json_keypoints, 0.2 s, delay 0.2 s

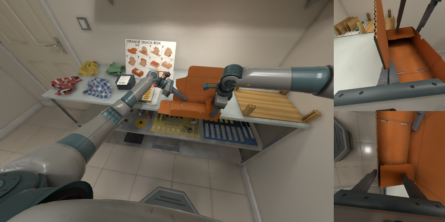R 622 -175 917, 26 -4 -97, 96 -10 26, 88. L 723 -10 889, 2 -85 -53, -100 -2 1, 2. Base. Head 10 48. Camera 133 14 1398, 66 12 -75, 17 -98 0
{"right": {"points": [591.1, -170.1, 1033.2, 569.9, -169.1, 903.2, 674.0, -180.4, 931.4]}, "left": {"points": [720.6, 92.3, 952.3, 711.3, -9.8, 888.9, 733.7, -9.3, 888.8]}, "base": [0.0, 0.0, 0.000], "head": [0.176, 0.837]}

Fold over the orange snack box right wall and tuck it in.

{"right": {"points": [592.7, -171.1, 1028.3, 568.9, -168.9, 899.0, 673.1, -179.4, 924.6]}, "left": {"points": [720.6, 90.2, 951.2, 712.0, -11.9, 887.8, 732.4, -11.5, 887.7]}, "base": [-0.1, 0.0, 0.000], "head": [0.178, 0.837]}
